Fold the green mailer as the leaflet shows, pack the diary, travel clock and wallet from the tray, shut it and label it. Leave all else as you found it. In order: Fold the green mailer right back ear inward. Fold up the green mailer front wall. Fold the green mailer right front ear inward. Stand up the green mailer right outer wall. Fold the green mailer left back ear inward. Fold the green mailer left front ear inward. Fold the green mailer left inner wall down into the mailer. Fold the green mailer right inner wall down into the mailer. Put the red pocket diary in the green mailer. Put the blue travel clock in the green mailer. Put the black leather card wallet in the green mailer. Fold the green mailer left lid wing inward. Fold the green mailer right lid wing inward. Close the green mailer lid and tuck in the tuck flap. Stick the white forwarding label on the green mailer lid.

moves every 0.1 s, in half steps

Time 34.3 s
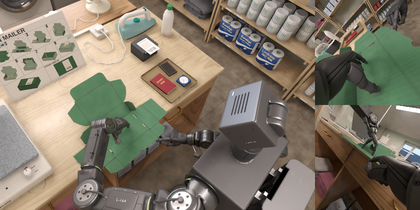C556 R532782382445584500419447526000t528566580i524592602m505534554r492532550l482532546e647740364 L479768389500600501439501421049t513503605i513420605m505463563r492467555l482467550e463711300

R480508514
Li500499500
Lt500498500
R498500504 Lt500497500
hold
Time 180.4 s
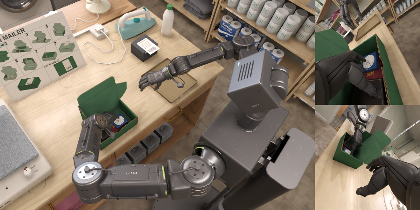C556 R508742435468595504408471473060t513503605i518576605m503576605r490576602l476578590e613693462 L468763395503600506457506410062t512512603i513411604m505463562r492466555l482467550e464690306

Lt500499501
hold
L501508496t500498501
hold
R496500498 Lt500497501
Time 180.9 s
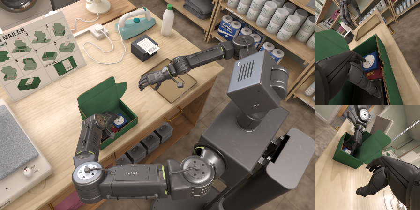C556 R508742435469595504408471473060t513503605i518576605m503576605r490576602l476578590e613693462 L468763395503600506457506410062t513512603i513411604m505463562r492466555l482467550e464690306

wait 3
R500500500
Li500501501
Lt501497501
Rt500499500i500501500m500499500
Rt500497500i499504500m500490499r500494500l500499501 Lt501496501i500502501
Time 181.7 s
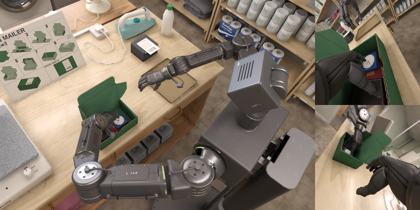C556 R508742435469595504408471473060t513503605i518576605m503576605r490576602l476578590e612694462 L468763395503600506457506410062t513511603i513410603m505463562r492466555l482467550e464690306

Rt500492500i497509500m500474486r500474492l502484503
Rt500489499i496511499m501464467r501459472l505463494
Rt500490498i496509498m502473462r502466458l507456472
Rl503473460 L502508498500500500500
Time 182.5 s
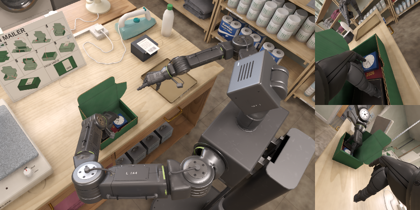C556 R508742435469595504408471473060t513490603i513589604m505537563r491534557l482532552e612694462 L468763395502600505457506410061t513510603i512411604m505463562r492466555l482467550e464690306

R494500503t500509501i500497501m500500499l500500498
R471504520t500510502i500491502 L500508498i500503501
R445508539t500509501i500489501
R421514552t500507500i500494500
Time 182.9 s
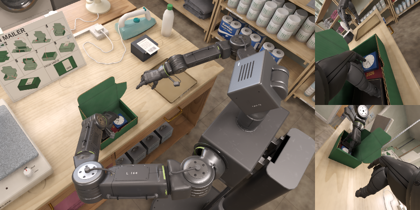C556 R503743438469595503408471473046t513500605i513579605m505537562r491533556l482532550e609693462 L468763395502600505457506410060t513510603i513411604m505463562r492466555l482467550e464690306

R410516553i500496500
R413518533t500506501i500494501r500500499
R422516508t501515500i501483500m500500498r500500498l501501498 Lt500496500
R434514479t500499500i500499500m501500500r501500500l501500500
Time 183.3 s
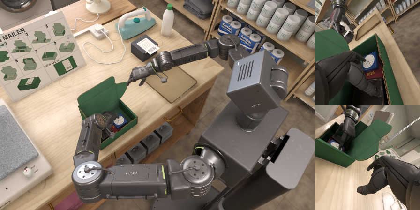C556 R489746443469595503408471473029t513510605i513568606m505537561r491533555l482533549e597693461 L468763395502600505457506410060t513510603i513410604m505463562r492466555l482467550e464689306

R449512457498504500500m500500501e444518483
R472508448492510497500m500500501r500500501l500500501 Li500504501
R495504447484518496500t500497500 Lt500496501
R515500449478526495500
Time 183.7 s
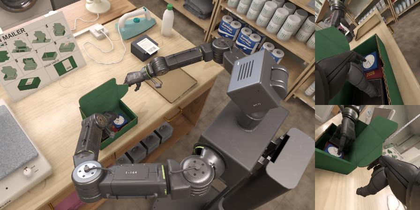C556 R485747436471596500406471479040t513503605i513575606m505537562r492533556l482533550e590696459 L468763395502600505457506410059t513509603i513411604m505463562r492466555l482467550e464689306

R523496448472532494500
R521494444470534496500
R516492442468536498500
R504492438468536500500
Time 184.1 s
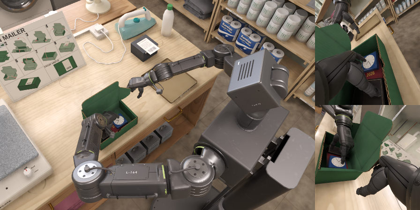C556 R488746427472595490404472502040t513503605i512576606m505537562r492533556l482533550e593704457 L468763395502600505457506410059t513509603i513411604m505463562r492466555l482467550e464689306

R492492438468536500500 Lt499497501
R477492441469534502500
R467490443469534506500 Li499504501
R456492450469534508500i503502500e460550463 Li499505501
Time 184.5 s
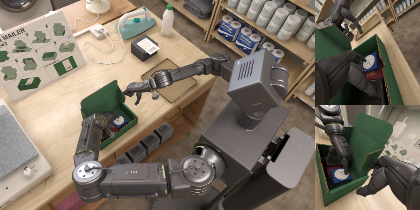C556 R485745418467592480407473526039t513503605i510573605m505537562r492533556l482533550e591712453 L468763395502600505457506410060t513510603i512412604m505463562r492466555l482467550e464689306

R449496461468534510500i504503500e459548460 Li500506501
R443500476470534510500
R445502489472532511500i503504499 Li501507502
R460502495481524508500i502505499 Lt500497500i501509503
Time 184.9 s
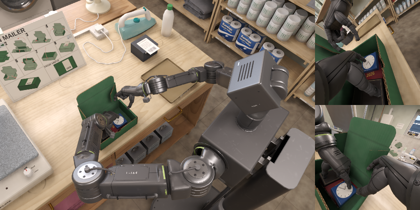C556 R476745414458586472415474547039t513503605i514573605m505537562r492533556l482533550e584720446 L468763395502600505457506410059t513509603i512412603m505463562r492466555l482467550e464690306

R478502497 Li501511503
Ri500505500 Lt500497500i501512503
Li501512503
Ri499504500
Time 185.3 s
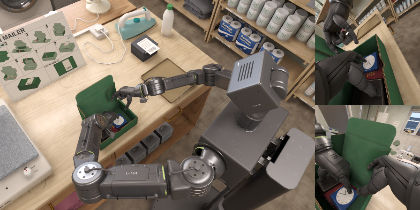C556 R474745414456585471418474551040t513503605i514576605m505537562r492533556l482533550e583722444 L468763395502600506457506410058t513509603i513414604m505463562r492466555l482467550e464690306

hold
hold
Ri499503500
hold
Ri499502500
Ri498502499
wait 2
Ri499502499
hold
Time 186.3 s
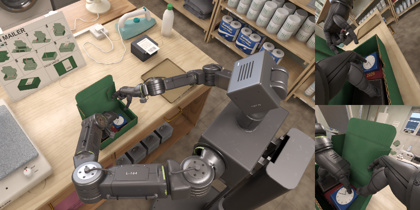C556 R474745414456585471418474550041t513503605i512576605m505537562r492533556l482533550e583722444 L468763395503600506457507410057t513509603i513414605m505463562r492466555l482467550e464690306

R505500495
R525500475
R549498452500498500500i500502500
R567496434502498500500
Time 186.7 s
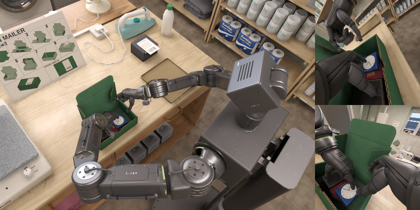C556 R479745410456585471417474550041t513503605i512577605m505537562r492533556l482533550e585723444 L468763395503600506457507410057t513509603i513414605m505463562r492466555l482467550e464690306

R573488431504498502500t500502500i501494501e535522494
R570466444509502507500t500507500i501487501e531514498
R561438462514506514500t500510500i501486501e524506503
R544410488520510521500t500510500i500488500e511496506
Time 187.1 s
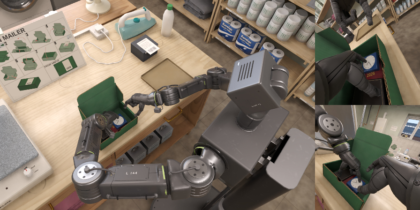C556 R489739402452584476420468550028t513510605i513565606m505537562r492533556l482533550e590726443 L468763395503600506457507410057t513509603i513414605m505463562r492466555l482467550e464690306

R525394509523514527500t500508500i500495500e499488510
R495390536523514527500t500508500i500495500
R469394552521512527500t500508498i501488497m500500499r500500499
R449400568519510525500t500500499i500498500m500500501r500501500
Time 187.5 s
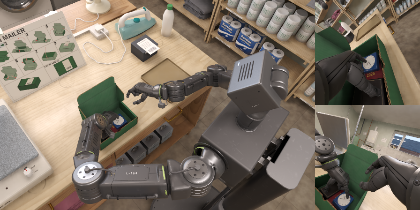C556 R488722408439578490429451551013t513520604i513555604m505537562r492533555l482533550e589724445 L468763395503600506457507410057t513509603i513414605m505463562r492466555l482467550e464690306

R438406575517508524500t500502500i500498500m500500501
R433408580517508524500t501513497i501489497m500500499r500500499l500500499e469456518
R438414575515508522500t500501501i500502500m500500499r500499500l500500501e470456516
R455438555512506516500m499500500r500499500
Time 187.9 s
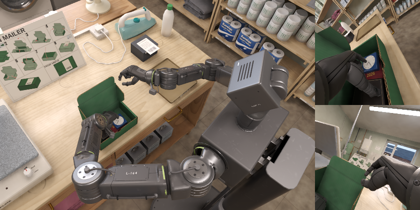C556 R477708420429571500438438548007t513525604i513552604m505537562r492533555l482533550e584717448 L468763395503600506457507410057t513509603i513415605m505463562r492466555l482467550e464690306

Ri499509502m500500501l500500501
R491486511r500501500
Rt500499500
R500498500
hold
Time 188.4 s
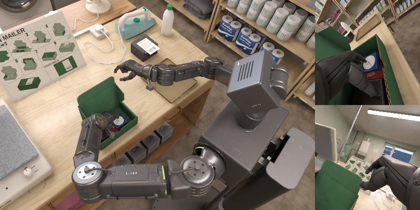C556 R475705423428569502440436548015t513520605i513558605m505537562r492534555l482533550e582715449 L468763395503600506457507410057t513509602i513414605m505463562r492466555l482467550e464690306

hold
hold
hold
Lt500498500
hold
hold
Li500510502
hold
hold
hold
hold
hold
hold
hold
hold
Li501510502
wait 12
R467514502t500502500i500499500
R439528502t501509498i501492498m500500499r500500499l501500499
R437542500t500503500i500497500m499500500r500499500l501500500
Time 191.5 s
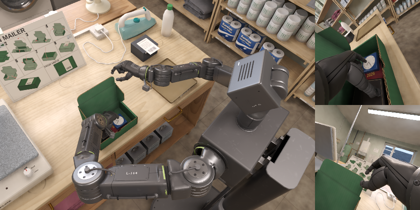C556 R470707423428569502440436548008t513525604i513554605m505537562r492534555l482533550e580715447 L468763395503600506457507410057t513509602i513415605m505463562r492466555l482467550e464690306

R460546497t500508498i500493498m500500499r500500499l500500499
R487536494502500502500t499499501i499501501m500500501r500500501l500499500
R501520496503500504500t500502501i500497501l500499500 Lt500498500
R505508495505500507500t500501501l501500500
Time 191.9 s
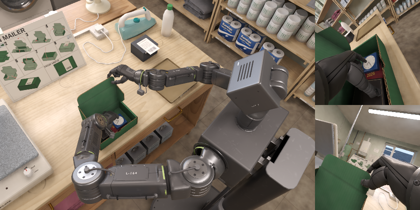C556 R467712423427568502441435547006t513526605i513553606m505536563r492534556l482532550e578718444 L468763395503600506457507410057t513508602i513415605m505463562r492466555l482467550e464690306

R505504495505500507500t500504500i501495500l500501500
R505502495505500507500t500505500i501493500
R504500497505500507500t500505500i501494500
Rt500507498i501491497m500500499r500500499 Lt501498500
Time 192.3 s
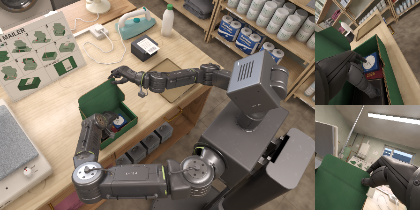C556 R468712422424565504443431545002t513529605i513550607m505536563r492534556l482533550e579720443 L468763395503600506457507410057t513508602i513415605m505463562r492466555l482467550e464690306

Rt502522490i504476488m500500497r500500497l500500498 Lt501498501
Rt504535479i507466477
Rt505537476i507468477m500500497l501500498
Rt505538476i507470479m500500497r500500498l501501498
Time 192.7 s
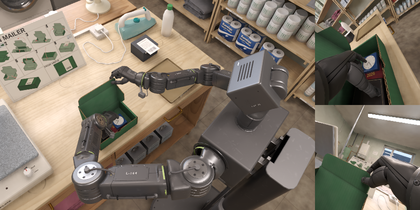C556 R468713422424565504443431545000t514532604i514543604m505537559r492534553l482533548e579721443 L468762395503600506457507410056t513508603i513415605m505463562r492466555l482467550e464690306

R500498500t504536477r500500498 Lt501498500
Rm500500497r500500498l500500498
R500498498503500504500r500500498l500500498 Li500510502
R504500497510500513500 Lt502498500
R507504493521500527500m500500498r500500498l500500498e520532484
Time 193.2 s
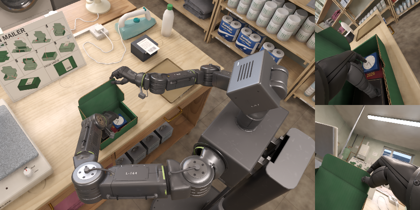C556 R468713422422563506445428543000t515532604i514544604m505537556r492534550l482534545e579721443 L468763395503600506457507410057t513508602i513415605m505463562r492466555l482467550e464690306

R509508493528500536500
R507512493531500540500
R504516497533500543500m500500498r500501498l500501499
R504524497533500541500
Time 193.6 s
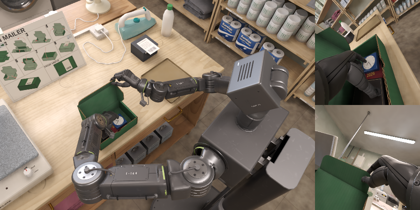C556 R468714421411544514462413531000t514532604i514544604m505537554r492534548l482534544e584729438 L468763395503600506457507410056t513508602i513415605m505463562r492466555l482467550e464690306

R507532493528500534500
R511540489521500527500 Lt503499501i501510502
R512544487514500518500
R511546489t502531480i507468477m500501499r499501499
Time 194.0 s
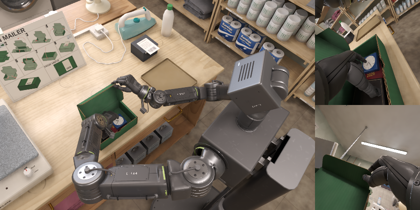C556 R470718419406529519475405520000t516539601i514547605m505537553r492535547l482535543e587737431 L468762395503600507457507410056t513509603i512415605m505463562r492466555l482467550e464690306

R507548491t501527483i508465475e512512487
R505548495t500523485i508463474
R502540498t500519488r500501500
R500532502t499517489i509458472
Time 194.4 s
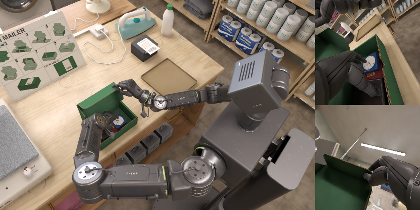C556 R471723418406527519477405519000t515543600i513552606m505538552r491536547l482535543e589738429 L468762395502600506457507410056t514508603i512415605m505463562r492466555l482467550e464690306

R498524504
R498518504t500515491i506466481
R498516504t501507497i502488496
R498518504497500496500t501502499i500502501
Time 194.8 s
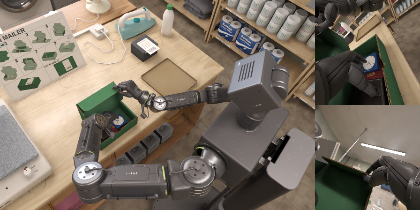C556 R471725419406527519477405519000t514539602i514551606m505538552r491536547l482535543e589738429 L468762395503600506457507410056t514508603i513415605m505463562r492466555l482467550e464690306

R498518504t501502498i499504500
R498516504497500494500t501500499i499502500
R496514503t501498500i500499499 Li501509502
R498514504497500496500t500496500i500499499
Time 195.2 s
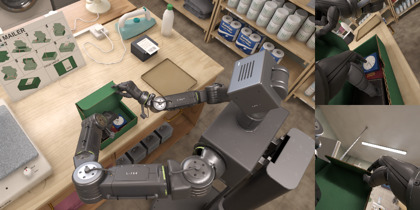C556 R470727419406529519475405520000t515539601i512561607m505538552r491536547l482535543e589739429 L468762395503600506457507410056t514508603i513415605m505463562r492466555l482467550e464690306

R498512504t500497500i501497499
Ri501495499 Li502509502
R498506502498500498500i501492498
Ri501491498
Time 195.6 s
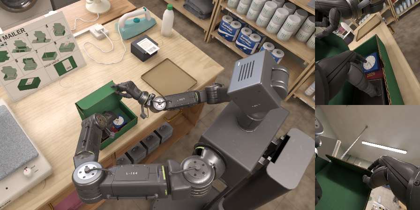C556 R470727419406530518474406521001t515537600i513563606m505538552r491536547l482535543e589739429 L468762395503600507457507410056t514508603i513415605m505463562r492466555l482467550e464690306

Ri501490498
Ri501489499
Ri501489499
Ri501489499
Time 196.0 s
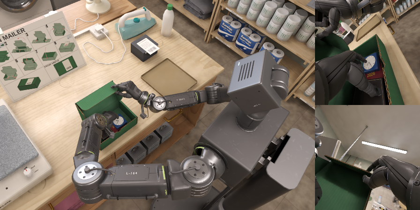C556 R470727419406530518474406521000t515537600i513560606m505538552r491536547l482535543e589739429 L468762395503600507457507410056t514508603i513415605m505463562r492466555l482467550e464690306

R500506500i501489498 Li501509502
hold
hold
hold
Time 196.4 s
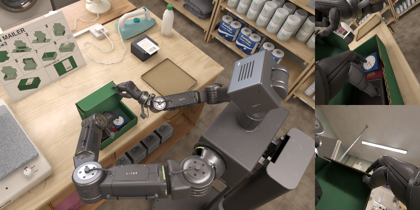C556 R470727419406530518474406521000t515537601i513557606m505538552r491536547l482535543e589739429 L468762395503600507457507410056t514508603i513415605m505463562r492466555l482467550e464690306

hold
hold
hold
Ri500492499
hold
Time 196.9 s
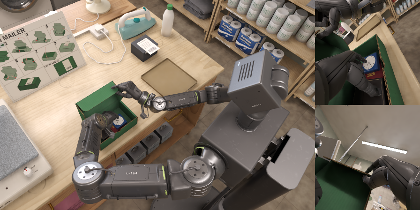C556 R470727419406530518474406521000t515537601i513557606m505538552r491536547l482535543e589739429 L468762395503600507457507410056t514508603i513415605m505463562r492466555l482467550e464690306

hold
hold
hold
Ri501493498
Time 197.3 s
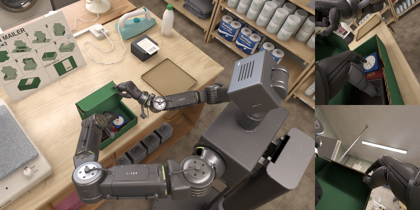C556 R470727419406530518474406521000t515537601i513556606m505538552r491536547l482535543e589739429 L468762395503600507457507410056t514508603i513415605m505463562r492466555l482467550e464690306

Ri501494498
hold
hold
Ri501495499
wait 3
Ri500496499
hold
Li500509502
Ri500496500
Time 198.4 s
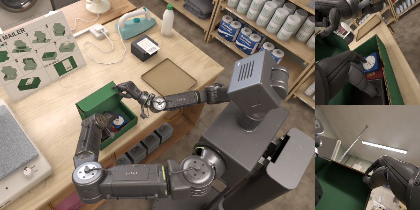C556 R470727419406530518474406521000t515537601i513557605m505538552r491536547l482535543e589739429 L468762395503600506457507410056t514508603i513415605m505463562r492466555l482467550e464690306

hold
hold
hold
Li501509502
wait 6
Li501508502
Ri501496498
hold
hold
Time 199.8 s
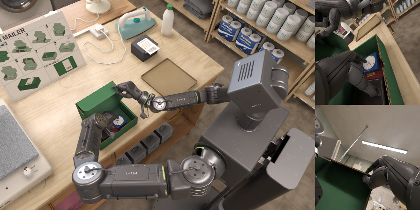C556 R470728419406530518474406521000t515537600i513558605m505538552r491536547l482535543e589739429 L468762395503600506457507410056t514508603i513416605m505463562r492466555l482467550e464690306

Li501507501
hold
Ri501495500
hold
Ri500495500
Li501508502
Li501509502
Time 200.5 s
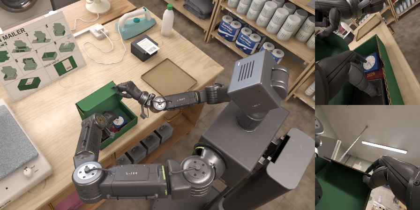C556 R470727419406530518474406521000t515537600i513558606m505538552r491536547l482535543e589739429 L468762395503600506457507410056t514508603i513415605m505463562r492466555l482467550e464690306

hold
R500500502499500496500t499488502i500500499m500499504r500500501l500499503 L503494492
R500488502495500493500t499485503i500501499m500499505r500497503 L506458489498496500500
R500478502491500489500t499486503m500500505r500499504 L507426477498492500500
R502470498489500489500t499491502m500500505r500499503l501498503 L507406461500488500500t498501501i500501501
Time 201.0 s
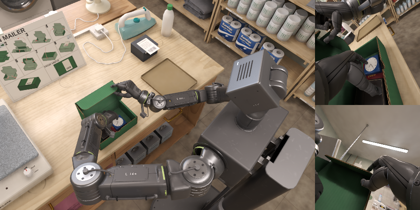C556 R470726420407533518471407522012t514524603i513561605m505537557r491534550l481534546e589738429 L468758394503600506459506409051t516508603i514423607m505463562r492466555l482467550e464687304

R504466497490500487500m500500505r500500502l501499503 L504414438500486500500t497502500i499491498
R504464497490500487500i500499500m500500502r500500502 L495434417502484500500t497503500i499489497
R504464497490500487500t500494501i500505500m500500503 L476456404502486498500i499492498e519476400
R504468497488500484500t500493500i500507500r500500502l500500501 L455472399504490499500i500493498
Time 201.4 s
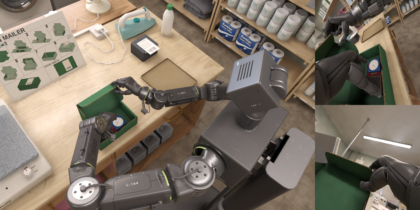C556 R470721419410540515465411528017t513519604i513561605m505537561r492534553l482533549e588736432 L467746383502600507466507406058t513511603i513415605m505463562r492466555l482467550e465680289

R509472495486500482500i500505500m500500503l500500501 L436482403504492499500
R511474495484500482500m500500501r500500502 L425488406504494499500
R513474490484498480500t500497500i500502500 L416492417504496497500
R514472482483496478500m500500499 L404496435504496497500
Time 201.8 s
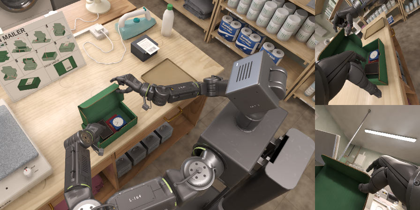C556 R471717418414550512456417535026t513513604i513566605m505537563r492534555l482533550e586732436 L456744368503599510470510405061t513511603i513411604m505463562r492466555l482467550e470681276

R510468469482492471500 L390502462508498497500
R504464454478488467500 L376510490510498497500e482516548
R491462448477488463500 L365514511512500498500
R472464450475490460500 L358516524512500498500
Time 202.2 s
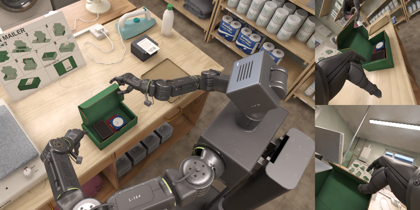C556 R472712412423564501442430541028t513511604i513568605m505537562r492534555l482533550e581725440 L437745364505599515471516406061t513511603i513411604m505463562r492466555l482467550e468683280

R453468460473494458500 L378516525512500498500
R438470468473496456500 L421510518
R431472471471498456500e398418481
R429472473471498456500e403400483 L491500505
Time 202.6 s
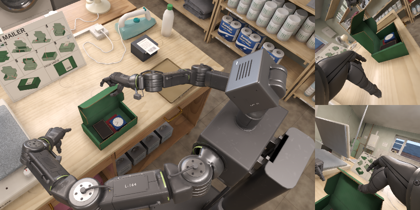C556 R463709406440580489427452548028t513511604i513568605m505537562r492534555l482533550e566715438 L421747367507598520471521407061t513511603i513411604m505463562r492466555l482467550e465688294

R428476483475498460500e415390487
R424488508480500469500e430402483
R432498527485502478500e452430482
R454502526
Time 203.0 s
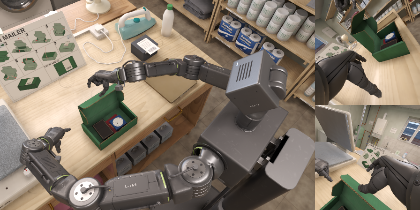C556 R451707405457588478419473552028t513511604i513568605m505537562r492534555l482533550e554700435 L421747367506598520471521407061t513511603i513411604m505463562r492466555l482467550e465689294

hold
hold
hold
hold
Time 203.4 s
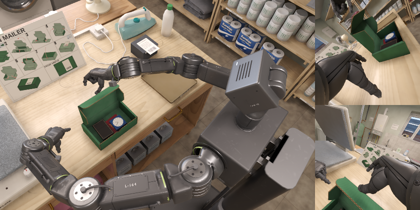C556 R449707406459588477419476553028t513511604i513568605m505537562r492534555l482533550e552698434 L421747367506598520471521407061t513511603i513411604m505463562r492466555l482467550e465689294

hold
hold
R504500502
R506498503 L506496499
hold
